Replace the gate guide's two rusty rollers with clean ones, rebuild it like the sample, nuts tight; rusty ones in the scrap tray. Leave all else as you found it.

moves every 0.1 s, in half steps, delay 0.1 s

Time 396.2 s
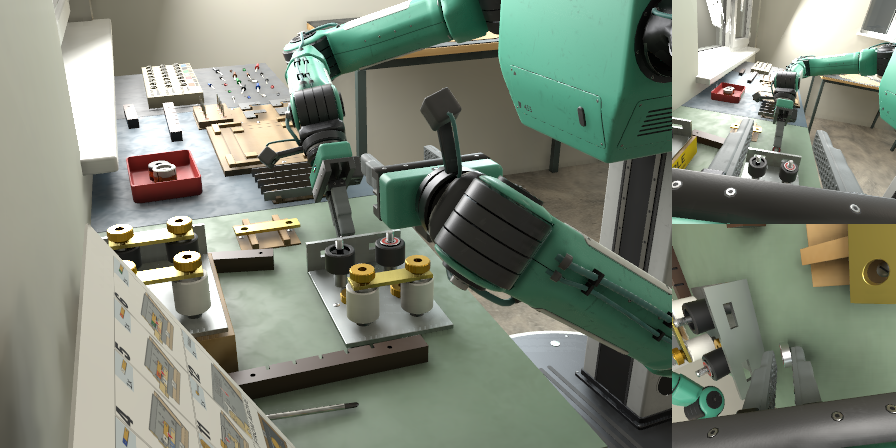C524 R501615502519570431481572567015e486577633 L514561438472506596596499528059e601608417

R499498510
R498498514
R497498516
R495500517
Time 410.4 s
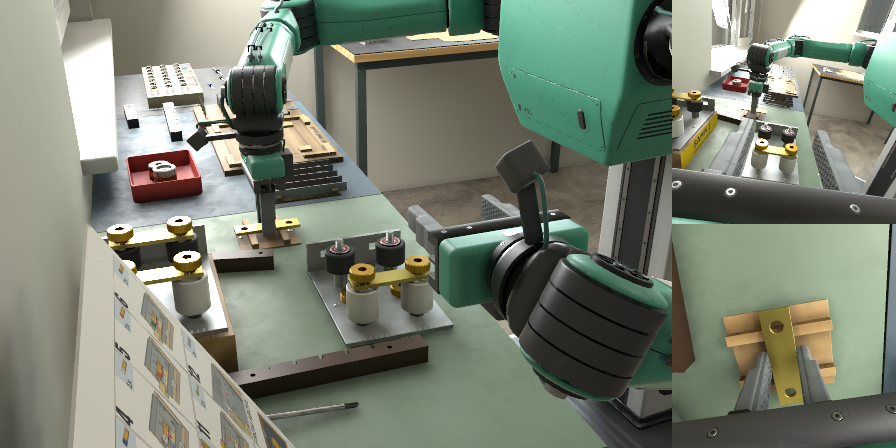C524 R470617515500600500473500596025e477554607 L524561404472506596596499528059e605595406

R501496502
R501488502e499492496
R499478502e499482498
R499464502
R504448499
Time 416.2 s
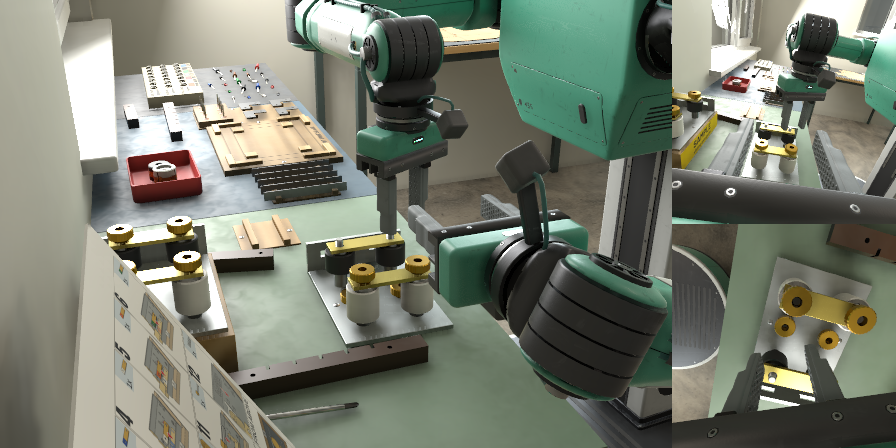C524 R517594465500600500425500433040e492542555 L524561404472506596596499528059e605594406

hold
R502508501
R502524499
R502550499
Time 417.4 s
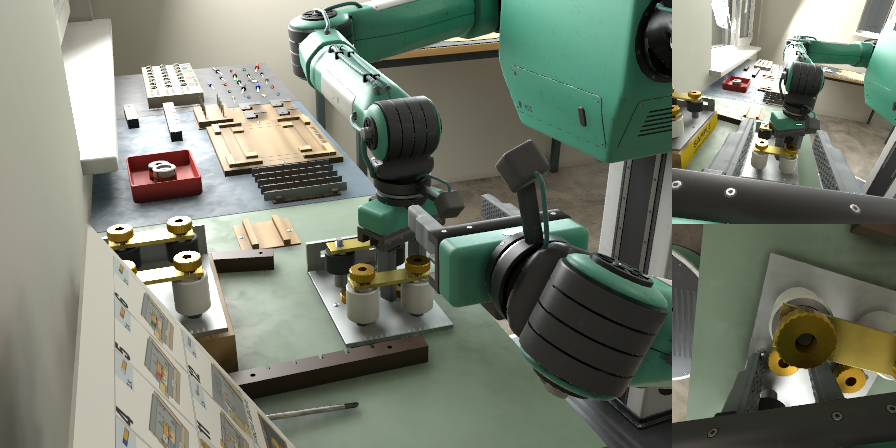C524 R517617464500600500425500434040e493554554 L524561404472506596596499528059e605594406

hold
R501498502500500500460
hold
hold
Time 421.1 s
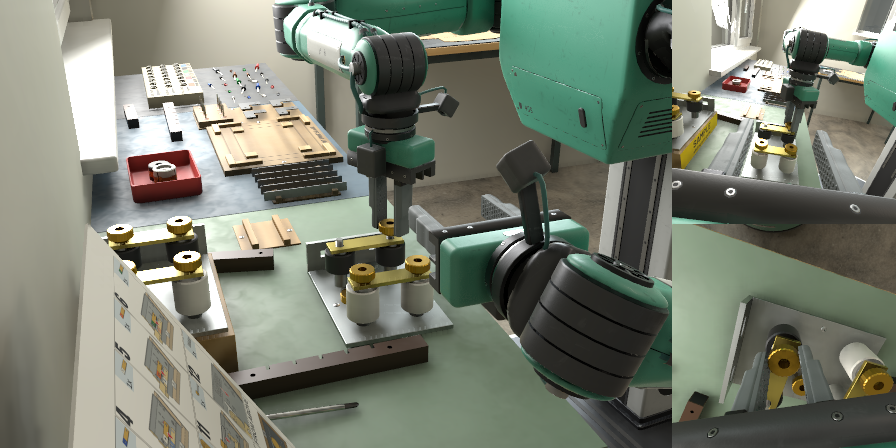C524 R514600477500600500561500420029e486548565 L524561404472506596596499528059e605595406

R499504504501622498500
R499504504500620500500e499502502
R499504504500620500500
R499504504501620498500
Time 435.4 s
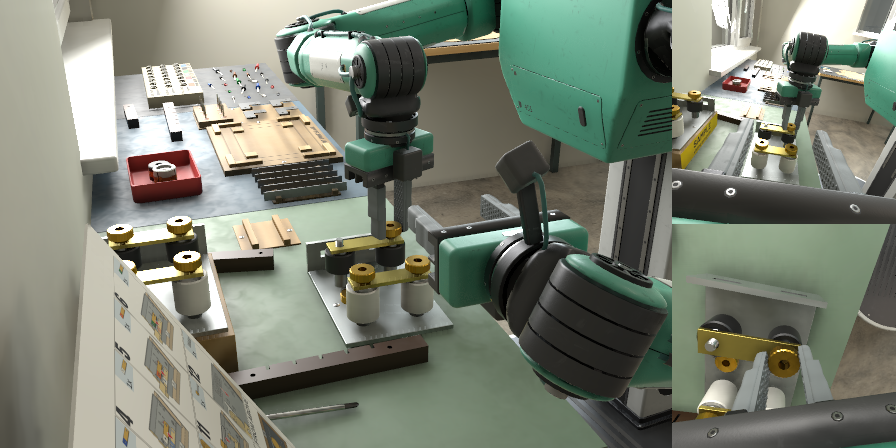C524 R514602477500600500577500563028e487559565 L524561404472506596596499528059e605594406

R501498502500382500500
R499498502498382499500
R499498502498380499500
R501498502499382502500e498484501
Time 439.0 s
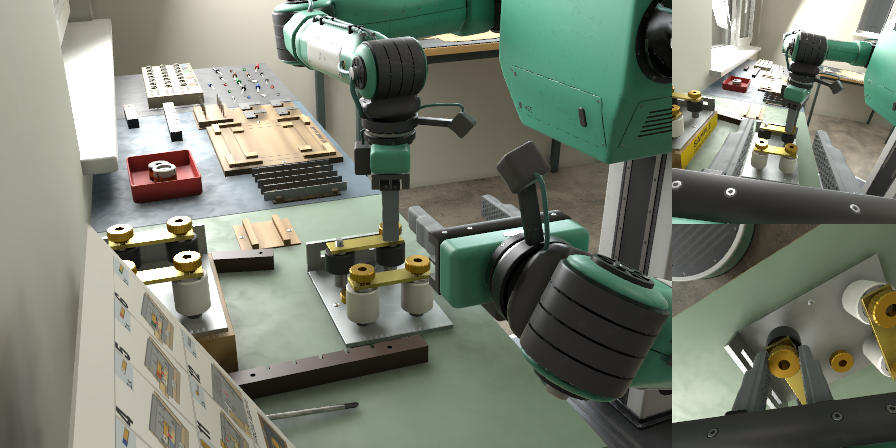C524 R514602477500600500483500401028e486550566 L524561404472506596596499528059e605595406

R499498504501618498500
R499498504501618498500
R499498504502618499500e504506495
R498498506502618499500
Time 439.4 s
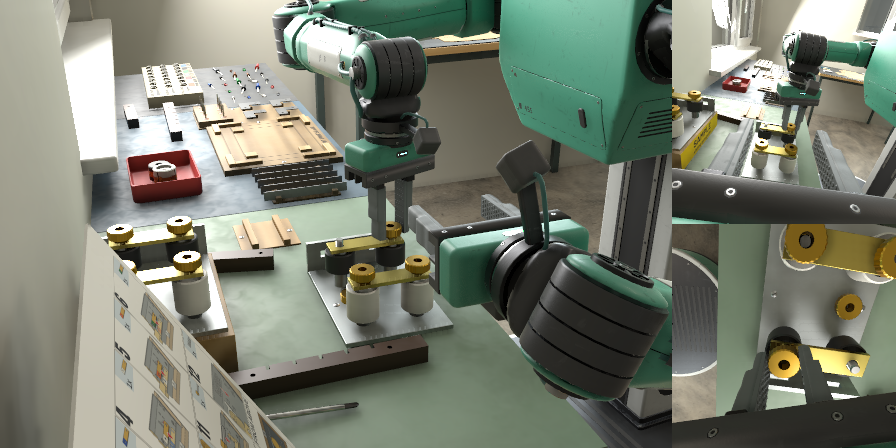C524 R514602477500600499407500462028e486552566 L524561404472506596596499528059e605594406

R498498506501618498500e500502500
R500498506501618498500
R501498504501620498500
R501498504501620498500
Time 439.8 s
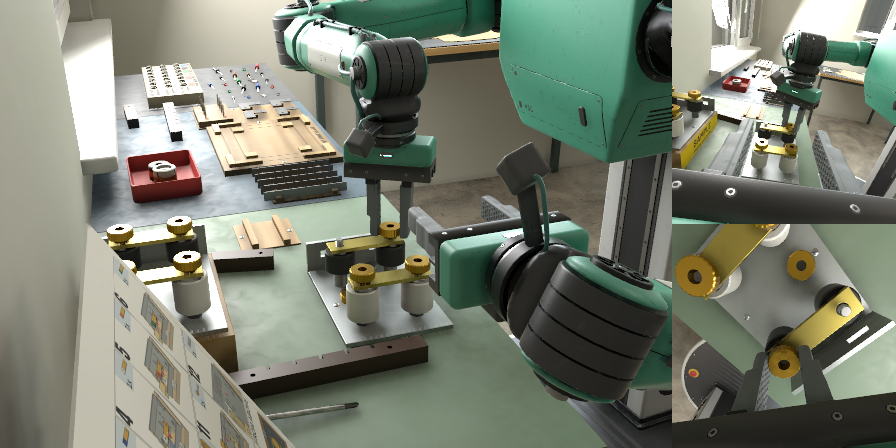C524 R514602477499600499408500538028e486552566 L524562404472506596596499528059e605595406

R501498504501618496500
R501498504501618496500e503512497
R501498504501618498500
R501498504500618500500
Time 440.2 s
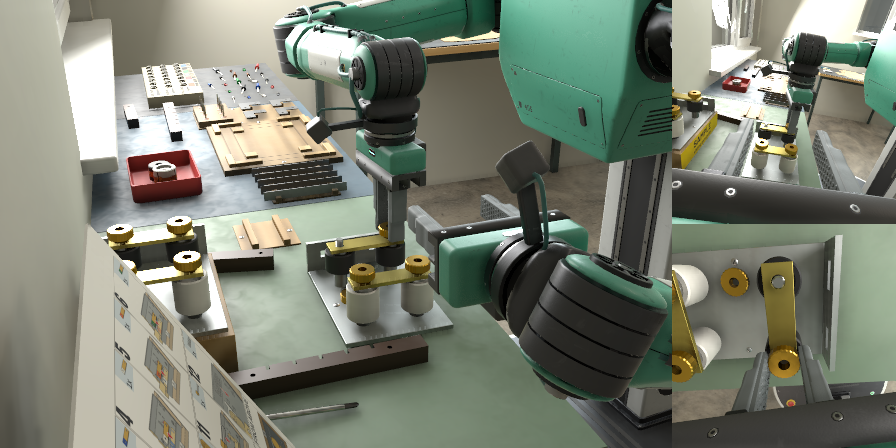C524 R514602477500600500473500596028e487555565 L524561404472506596596499528059e605594406

R501498504501620498500e503512497
R501498504501620498500
R501498504500610500500
R501498504500568500500
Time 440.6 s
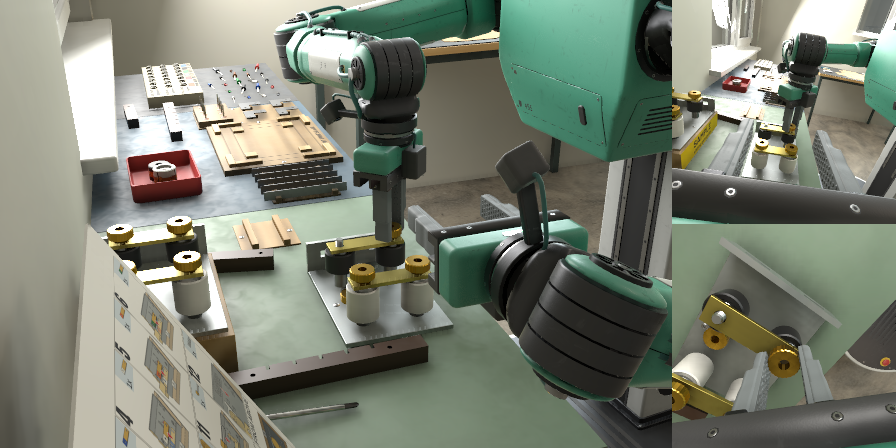C524 R514602477500600500558500581028e487558565 L524561404472506596596499528059e605594406

R501498504500524500500
hold
hold
R501498504500452500512e499488498
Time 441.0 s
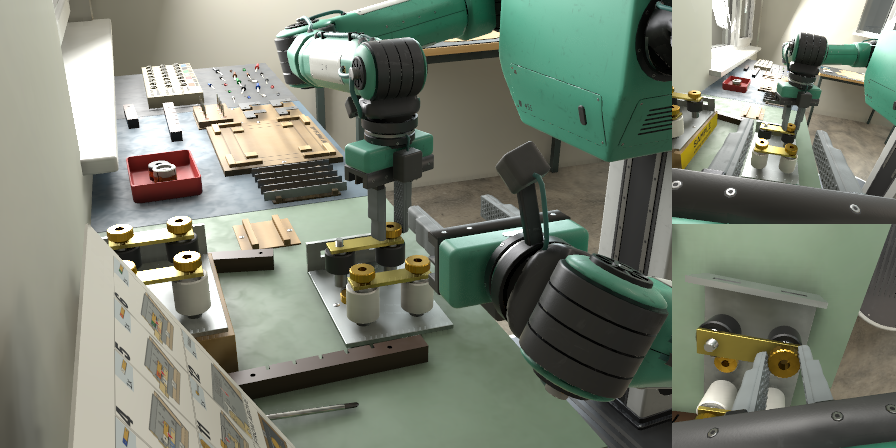C524 R514602477500600500580500560028e488559565 L524561404472506596596499528059e605594406

R501498504500402500500
R501498502500384500500
R500496500499384502500
R500498500499384502500e498484499
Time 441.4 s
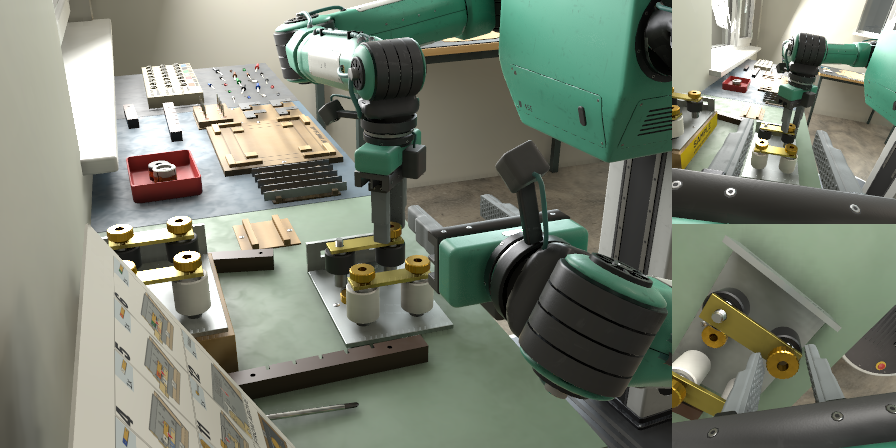C524 R514602477500600500535500594040e487557566 L524561404472506596596499528059e605594406

R501498502500384500500
R501498502500386500500
R501498502498386499500
R501498502498386501500e501490498
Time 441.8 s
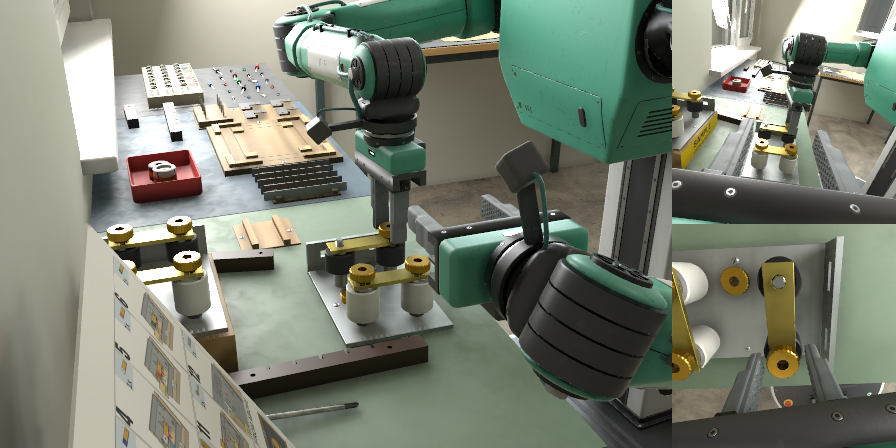C524 R514602477500600500451500587040e487555565 L524561404472506596596499528059e605595406

R501498502499386502500
R501498502499384502500
R501500502500386500500
R501498502500386500500e498486499
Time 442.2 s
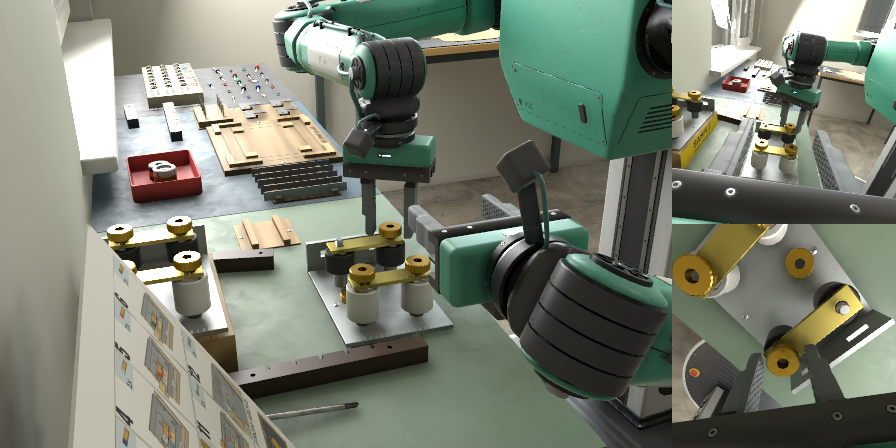C524 R514602477500600500402500518040e487553566 L524561404472506596596499528059e605594406

R501498502499384502500
R499496502499386502500
R501496502500386500500
R503498503498386499500e500494500
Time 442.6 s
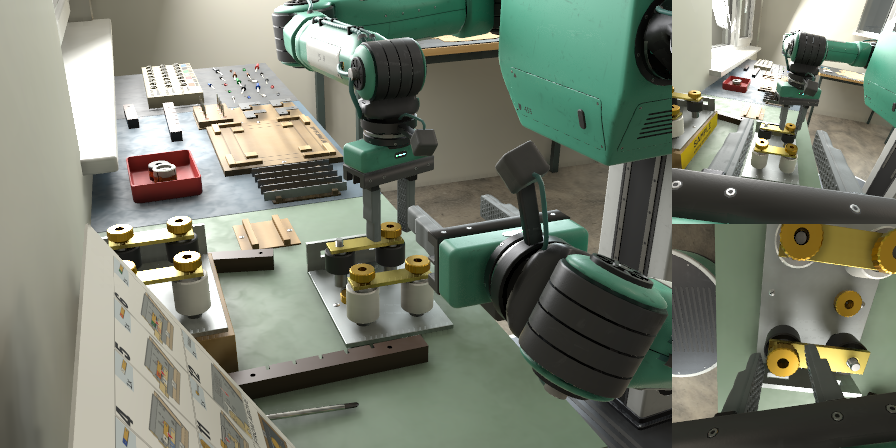C524 R514602477500600500423500436040e486551566 L524561404472506596596499528059e605595406

R501498502498386501500
R499498502499386502500
R501500502499384502500
R502498501498384501500e501494498
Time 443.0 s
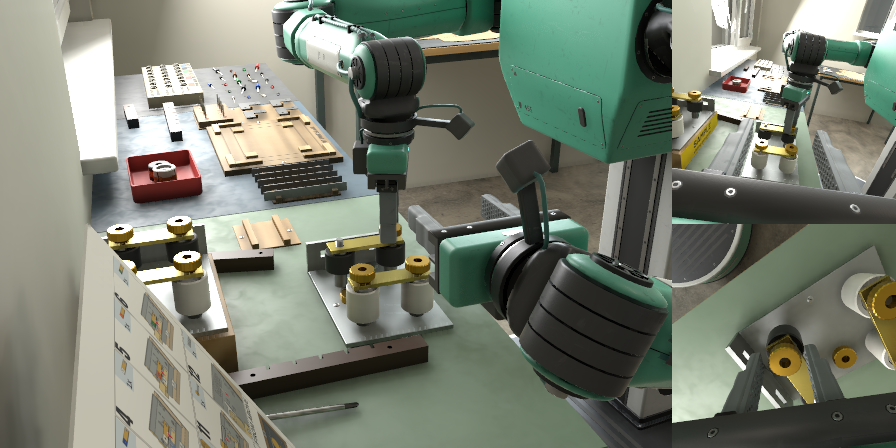C524 R514602477500600500499500400040e486550566 L524561404472506596596499528059e605595406

R501498502498386499500
R501498502499386502500
R501498502499392502500
R501496502500434500500
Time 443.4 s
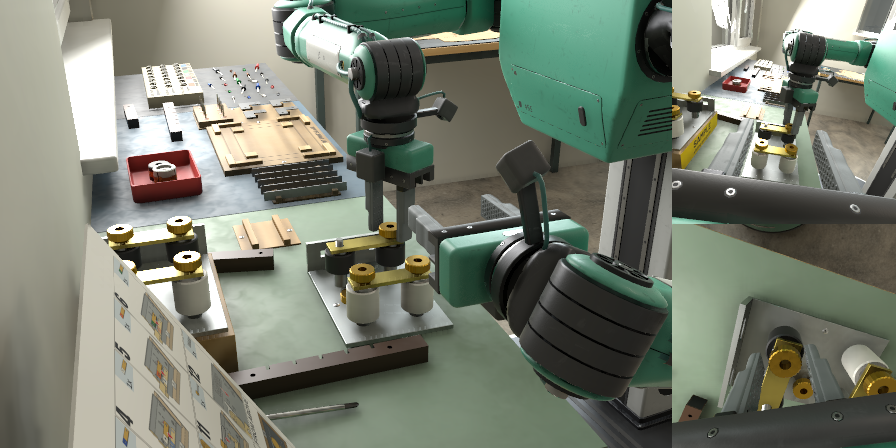C524 R514602477500600500583500444040e486549566 L524561404472506596596499528059e605594406

hold
R499498502
hold
R501498502500508500460
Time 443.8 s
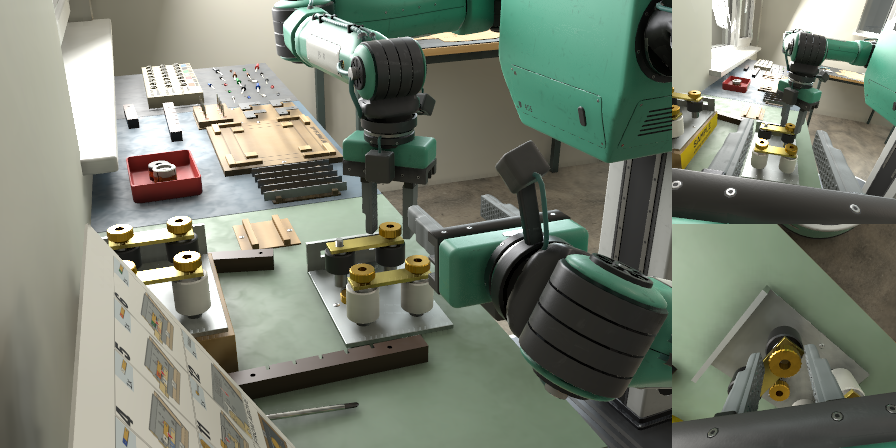C524 R514602477500600500592500460040e486549566 L524561404472506596596499528059e605594406

R501498502500548500500e500494500
R501498502500592500500
R499498502500612500500
R499498502500616500500
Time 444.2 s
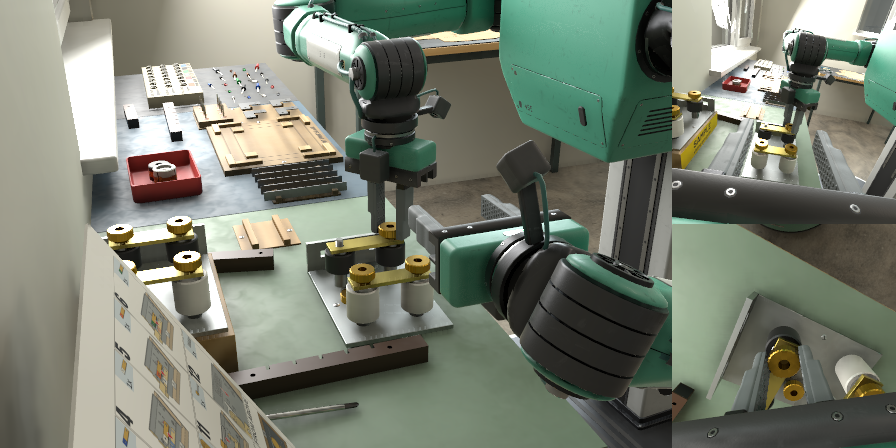C524 R514602477500600500572500431029e486548566 L524561404472506596596499528059e605594406

R499498504500614500500
R499498504500614500500e500500500
R499498504501616498500
R499498504501616498500
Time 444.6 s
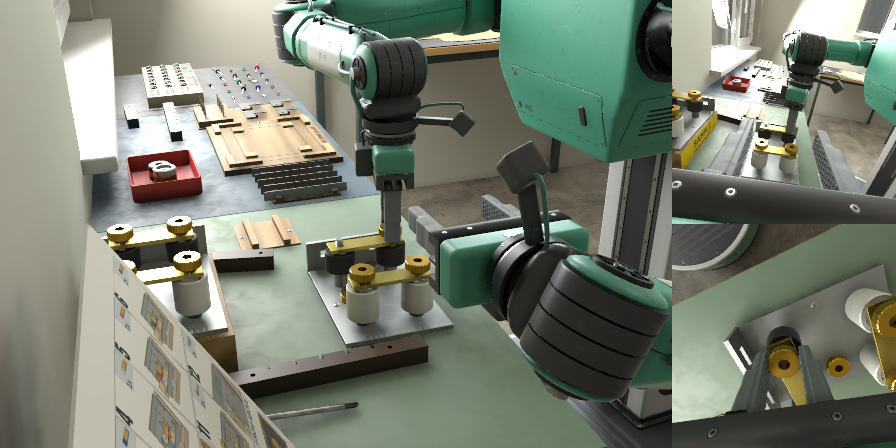C524 R515602477500600499493499400029e486550566 L524561404472506596596499528059e605594406

R499498504501616498500
R499498504502614499500e503506497
R499498504502614499500
R499498504502616499500
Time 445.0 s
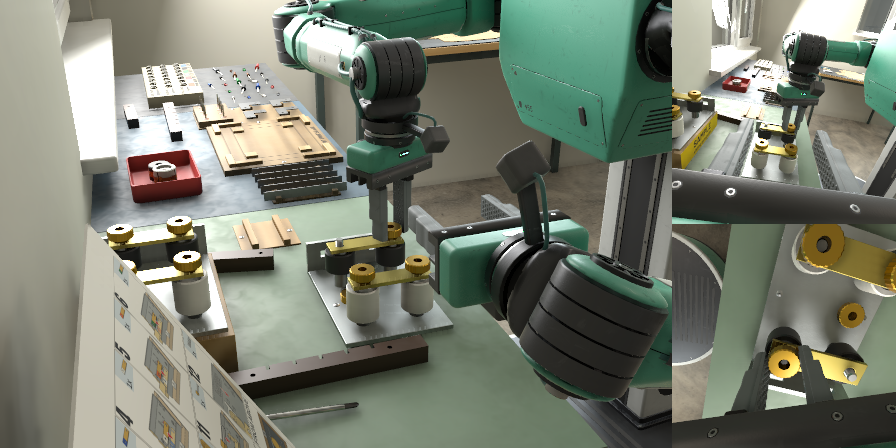C524 R514602477500600499419500441029e486551566 L524561404472506596596499528059e605594406

R498498506501616498500e501508496
R498498506501614498500
R500498506501616498500
R501498504501616498500e503510497
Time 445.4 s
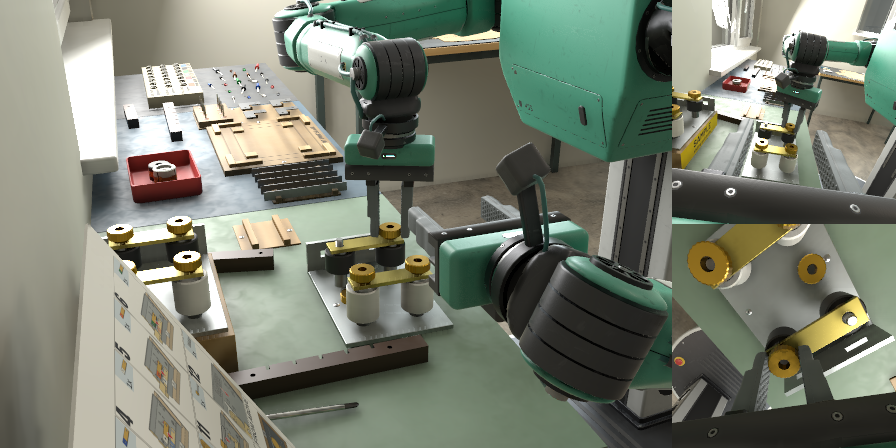C524 R514602477499600499403500524029e486553566 L524562404472506596596499528059e605594406

R501498504501616498500
R501498504501616498500e500506500
R501498504499614498500
R501498504499612498500
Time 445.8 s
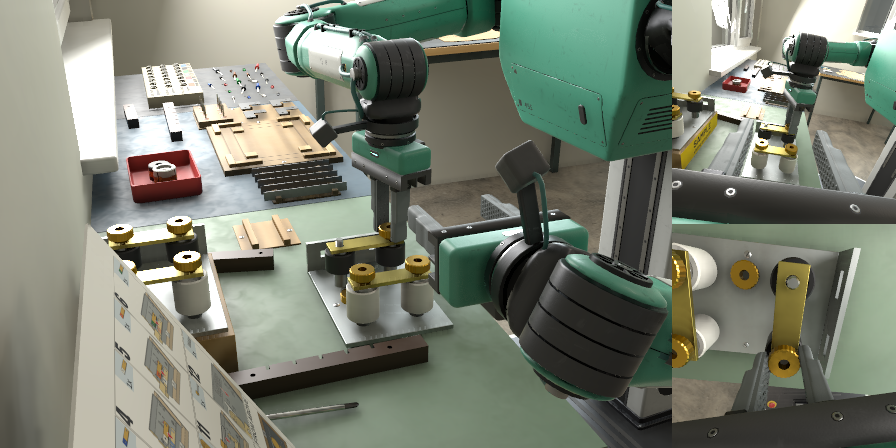C524 R514602477499600500457500590029e487554565 L524561404472506596596499528059e605594406

R501498504499600498500
R501498504501584498500
R501498504500564500500
R501498504500546500500e499498502
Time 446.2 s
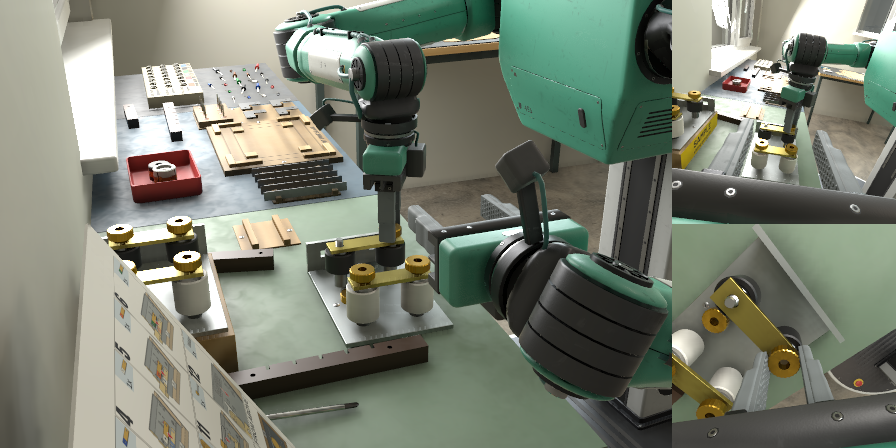C524 R514602477500600500530500595029e487557565 L524561404472506596596499528059e605595406

R501498504500530500500
R501498504500518500500
R501498504500510500500
hold
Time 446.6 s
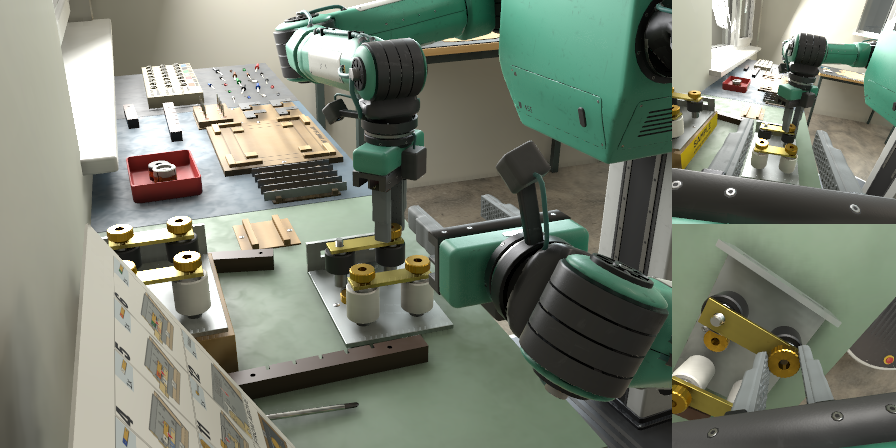C524 R514602477500600500552500585029e487557565 L524561404472506596596499528059e605595406

hold
R501498504500524500500
R501498504500546500500
R501498504500542500500
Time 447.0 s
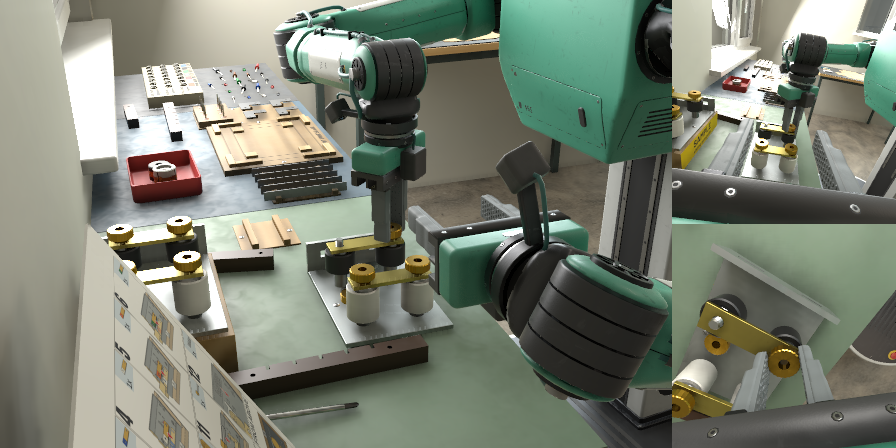C524 R514602477500600500559500580029e487557565 L524561404472506596596499528059e605595406

R501498502500532500500
R501498502500524500500
R501498502500516500500
R501498502500508500500
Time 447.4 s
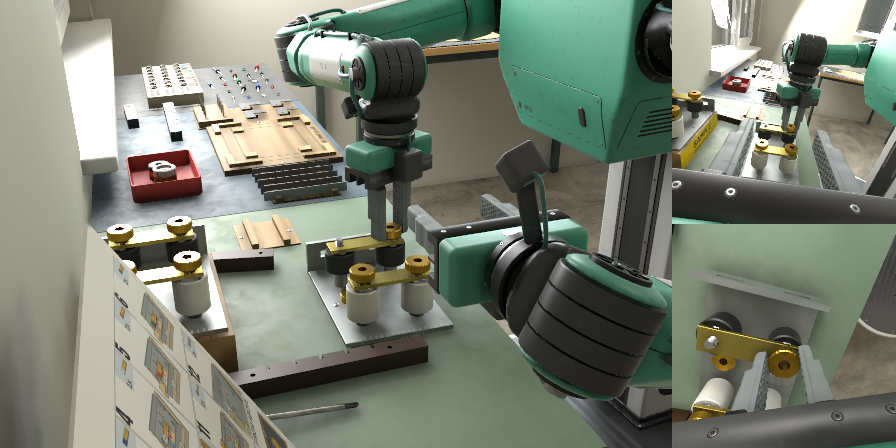C524 R514602477500600500578500563029e487559565 L524561404472506596596499528059e605595406

hold
hold
R501498502498462499511
R501498502498422499500
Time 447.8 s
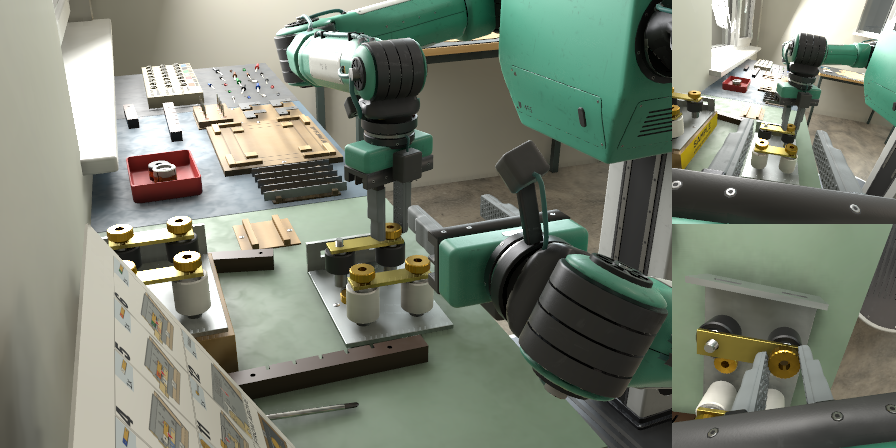C524 R514602477500600500580500560029e487559565 L524561404472506596596499528059e605595406

R501498502500408500500e498484499
R502498501499412502500
R500498500499444502500
hold
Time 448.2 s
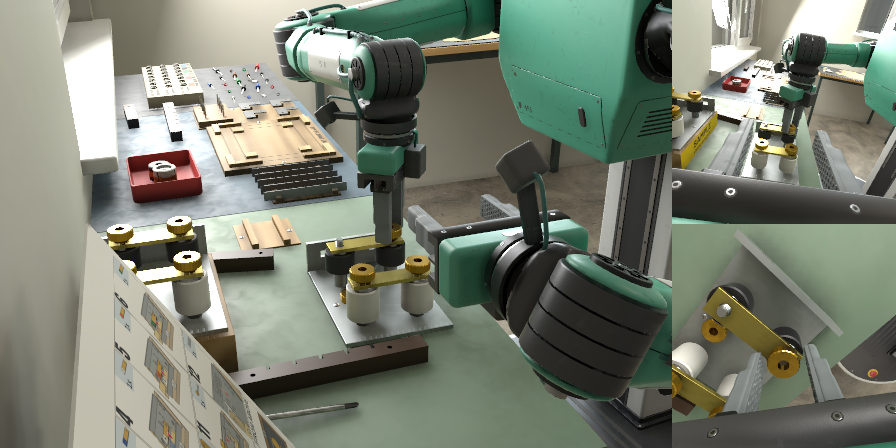C524 R514602477500600500529500596040e487556566 L524561404472506596596499528059e605595406

R501498502
hold
R501498502500504500460
R501498502500524500500
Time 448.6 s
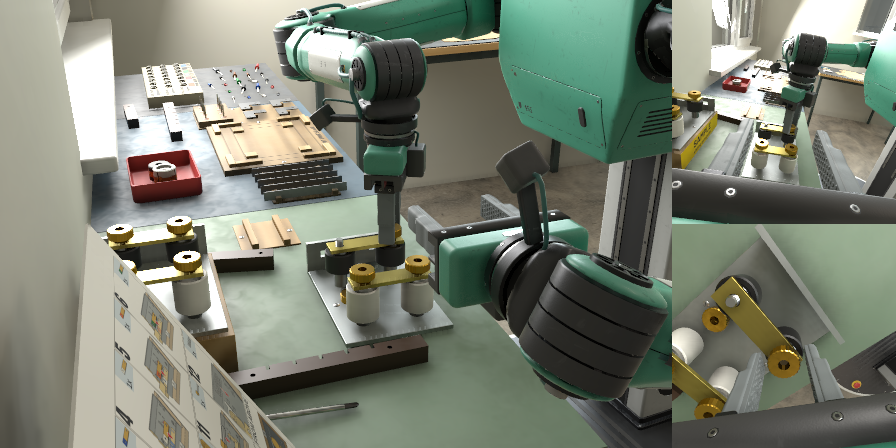C524 R514602477500600500521500598040e487556565 L524561404472506596596499528059e605595406

R501498502501542498500
R501498504501542498500
R501498504500532500500
R501498504499522502500
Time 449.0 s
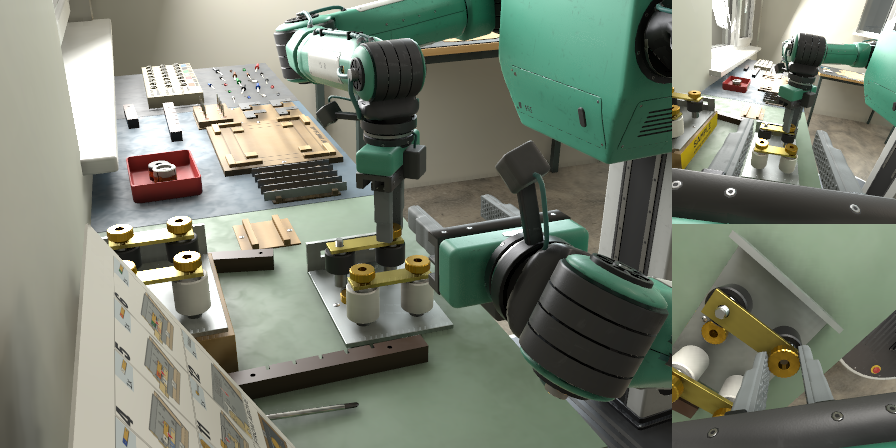C524 R514602477501600500543500590029e487557565 L524561404472506596596499528059e605595406

R501498502500516500500
R501498504500510500500
hold
hold
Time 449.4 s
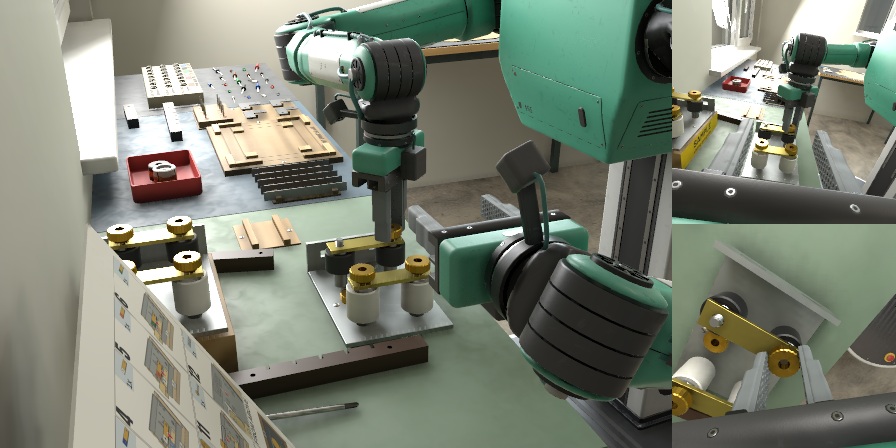C524 R514602477500600500553500585028e487558565 L524561404472506596596499528059e605595406

R501498502500500500500
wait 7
R501498502500500500512
hold
hold
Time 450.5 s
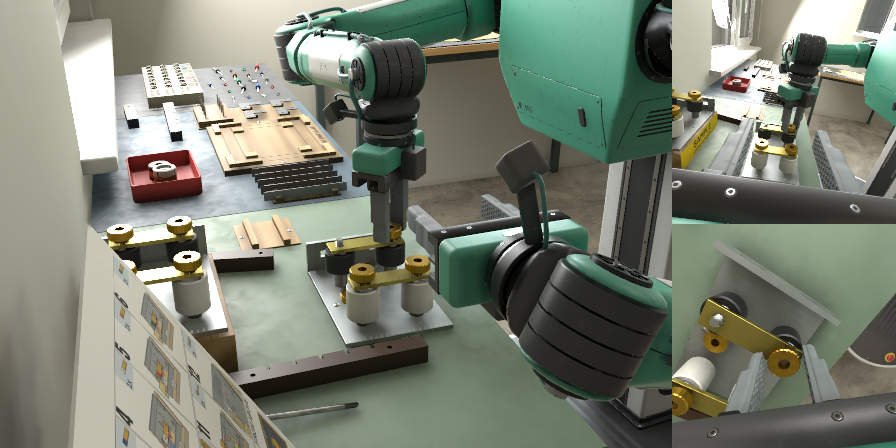C524 R514602477500600500553500585040e487558565 L524561404472506596596499528059e605595406

hold
R501494502500492500500
R501474502500454500500
R498456501498414501500
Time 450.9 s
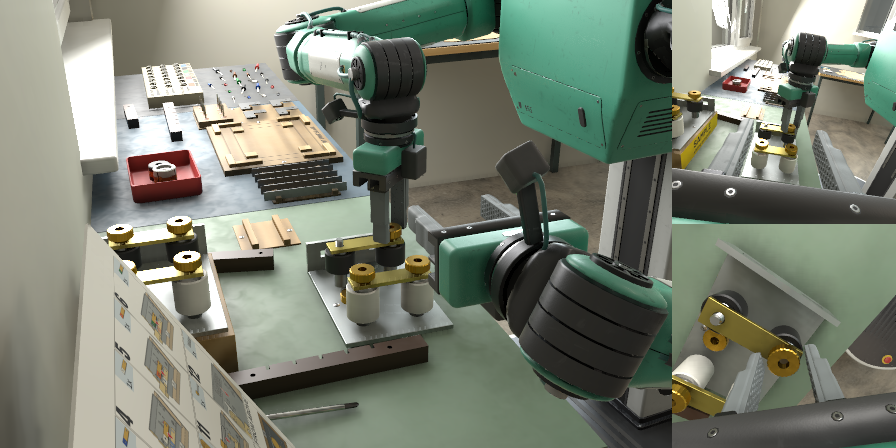C524 R514601477500600500547500588040e487558565 L524561404472506596596499528059e605595406

R493450496498396501500
R487454488499394502500e505466483
R479466473500394500500e510466476
R472480462500394500500
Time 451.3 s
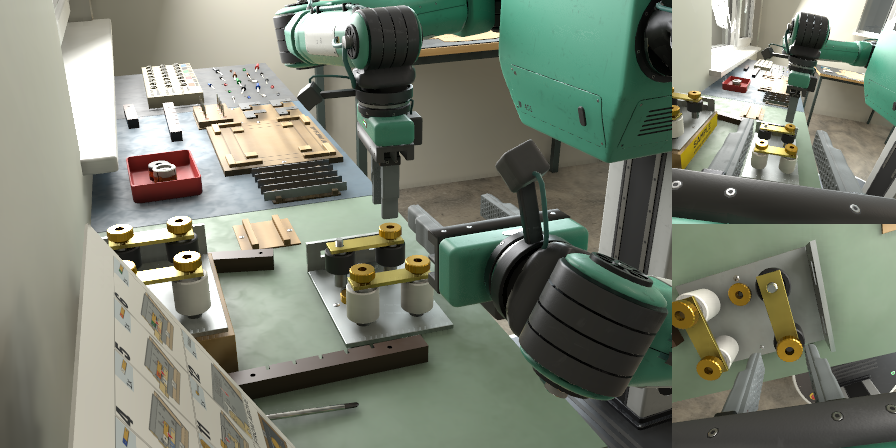C524 R512591475500600500473500596040e487551564 L524561404472506596596499528059e605594406

R469492459499394502500
R468498461498394501500
R471504464498394501500
R474508469499392502500e518490470
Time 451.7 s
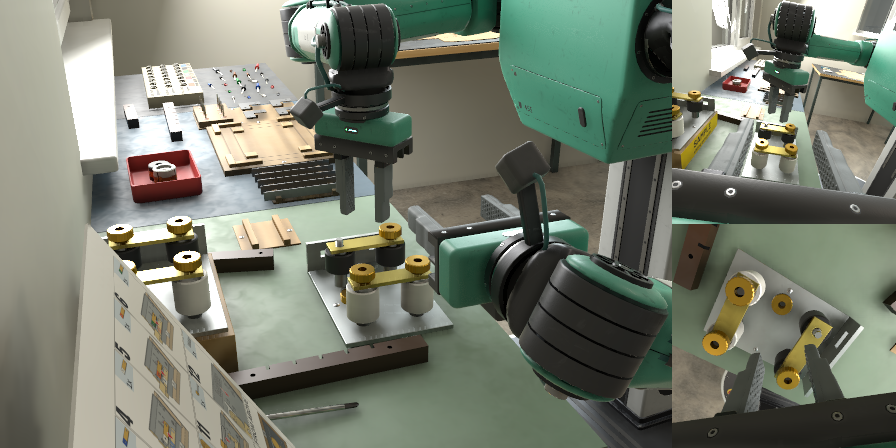C524 R505590465501600500412501547040e490548557 L524561404472506596596499528059e605595406

R482514478499394502500e513494479 Le494504500
R491516487498406501500e509502484
R497508497498442501500e504504493
hold
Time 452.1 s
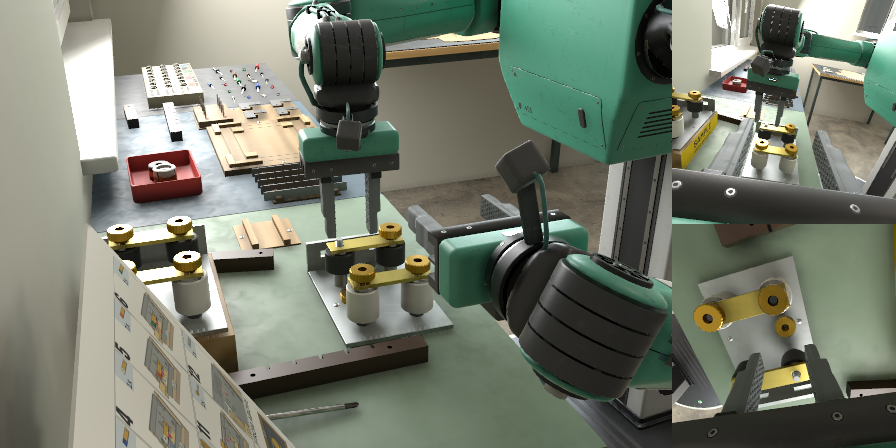C524 R501593460500600500403500476040e493547553 L524561404472506596596499528059e605595406

R501500502
hold
R501502502
R501510502
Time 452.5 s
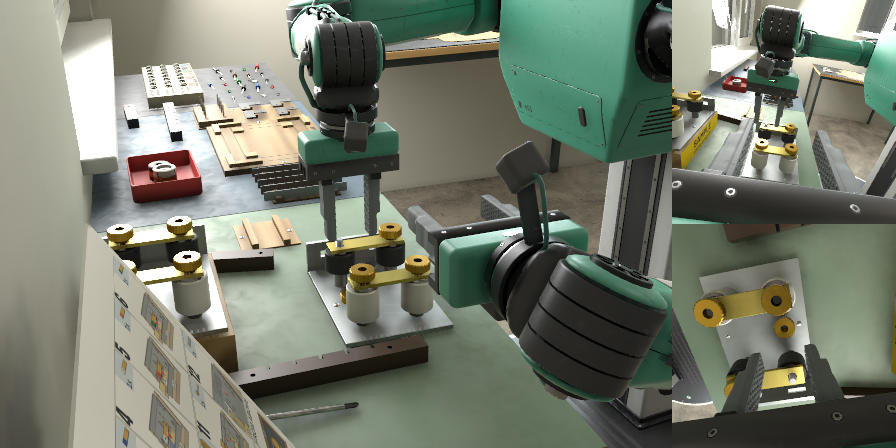C524 R501594460500600500404500473040e493547553 L524561404472506596596499528059e605595406

R500526500
R500550500
R499570502
R501576502
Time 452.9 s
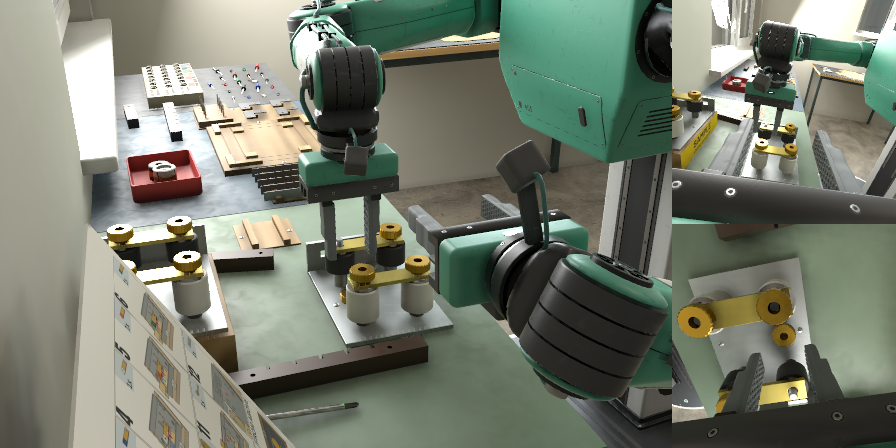C524 R501602460500600500404500473040e493551553 L524561404472506596596499528059e605595406

R501570502
R501548502
R501526502
R501510502
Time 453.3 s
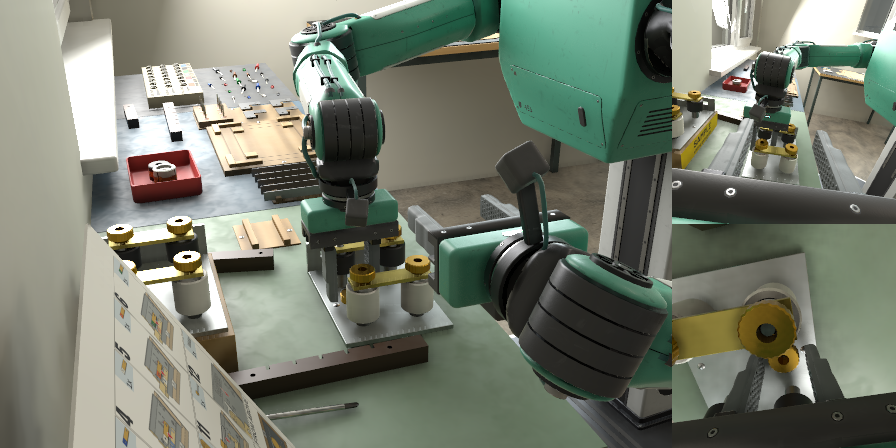C524 R501616460500600500404500473040e494559553 L524561404472506596596499528059e605595406

hold
hold
R499496502500500500460
hold
hold
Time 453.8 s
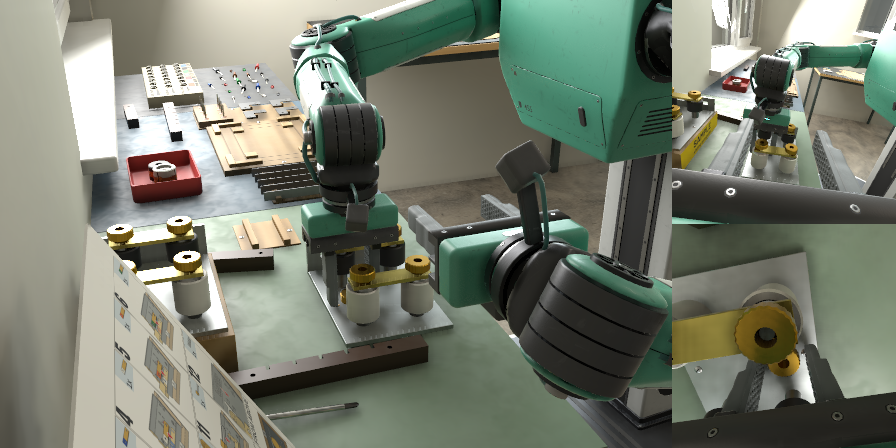C524 R501617460500600500404500473029e494560553 L524561404472506596596499528059e605595406

hold
R501496502
R501488502
R501474502e499482496
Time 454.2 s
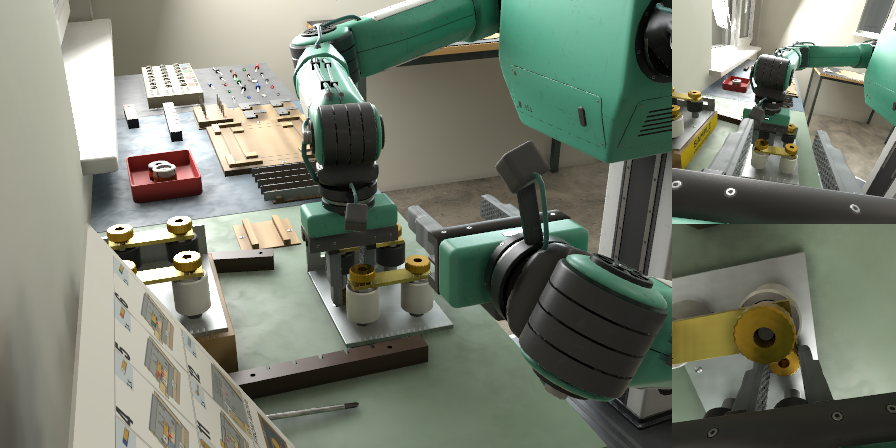C524 R501616460500600500404500473028e494560553 L524561404472506596596499528059e605595406

R501448502
R501426502
R501414502
R501416504500490500500
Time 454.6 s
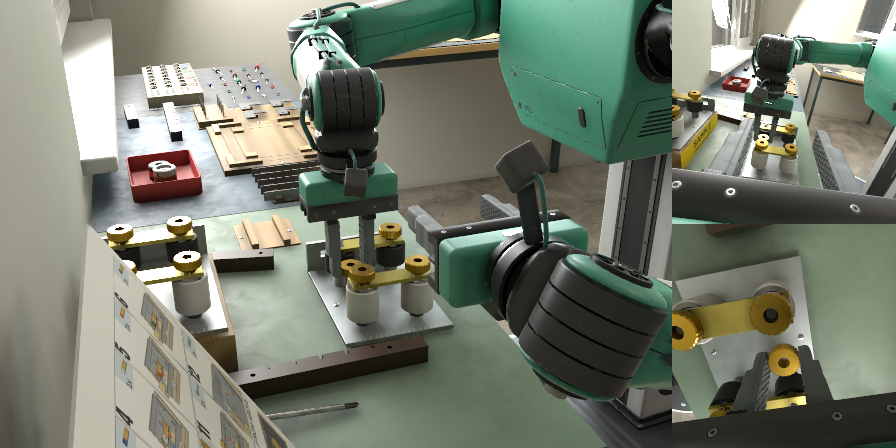C524 R501604460500600500404500473028e493554553 L524561404472506596596499528059e605595406

R500436508500450500500e499460496
R498456512500412500500
R496468520499396502500
R494472525499392502500
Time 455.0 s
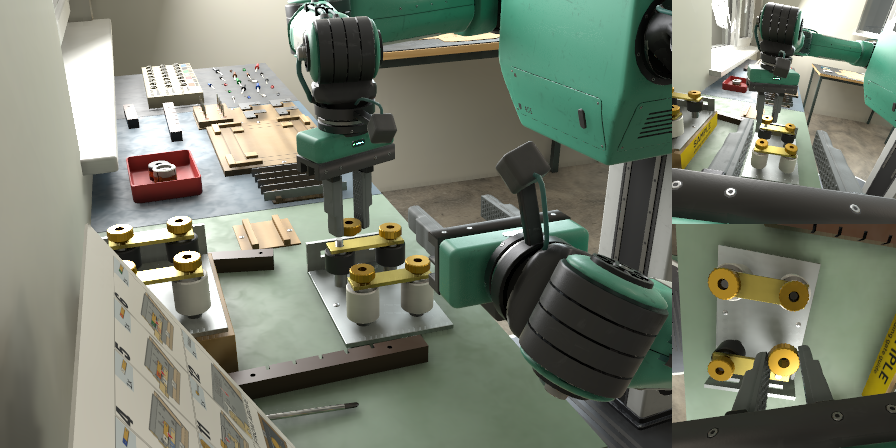C524 R500592462500600500425500433028e493546554 L524561404472506596596499528059e605595406

R494476527499394502500e488488519
R494478527500396500500e490486520
R494482527500396500500e489492522
R494488527500394500500e490498520
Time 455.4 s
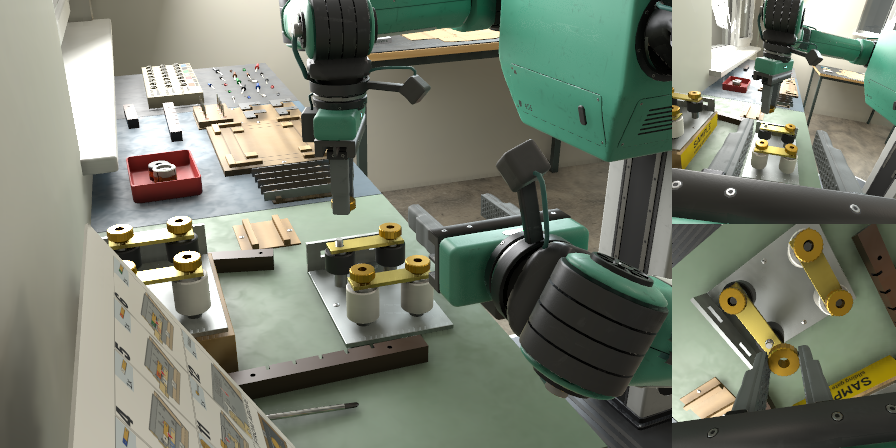C524 R499587467500600500496500400028e490543558 L524561404472506596596499528059e605594406

R492490525498394499500e490498520
R495496522498392499500e491502514
R497504516499392502500e495504509 Le496498499
R500510508499404502500e498506506
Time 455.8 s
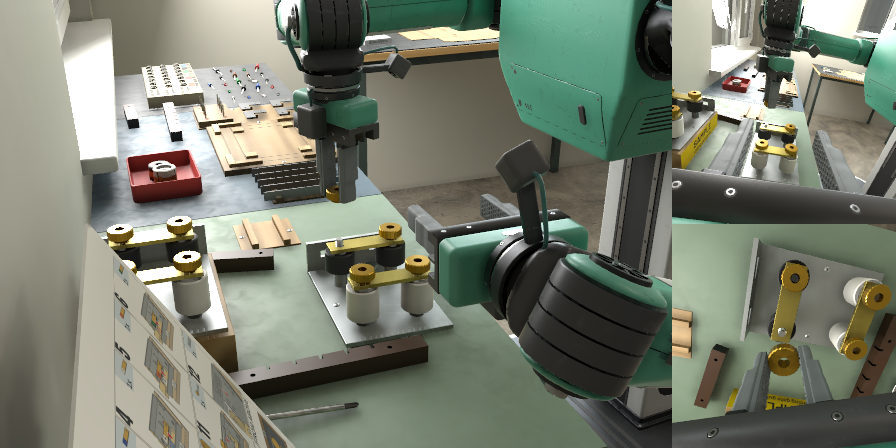C524 R497586472500600500570500428028e487543563 L524561404472506596596499528059e605594406

R501508504500442500500
hold
hold
hold
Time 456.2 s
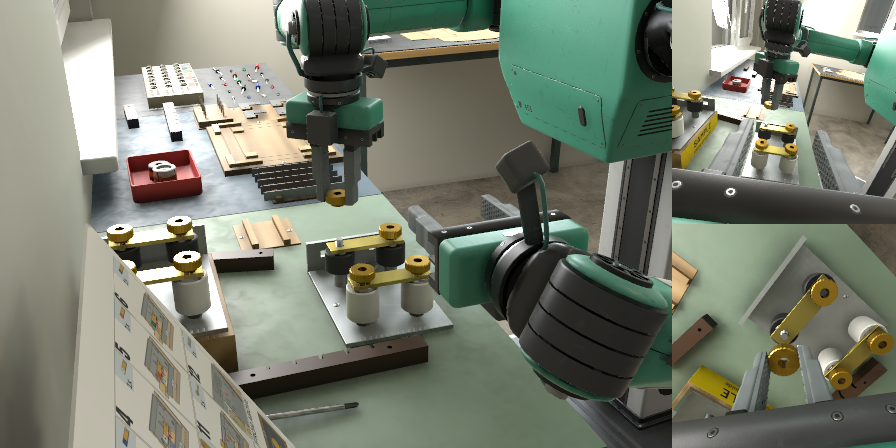C524 R497587473500600500591500458028e487543564 L524561404472506596596499528059e605594406

R501520502
R502542501
R500550500
R499544502
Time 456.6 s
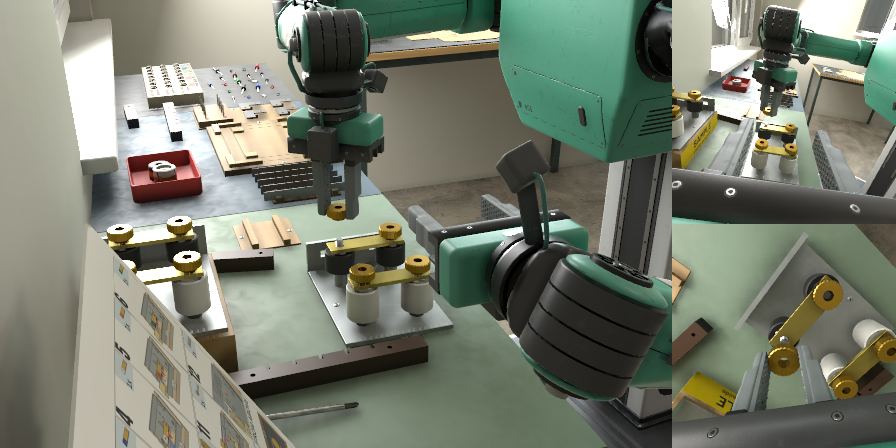C524 R497594472500600500590500457028e487546564 L524561404472506596596499528059e605594406

R501534502
R501524502498508501500
R501512502500548500500
R499504504501594498500e501502496
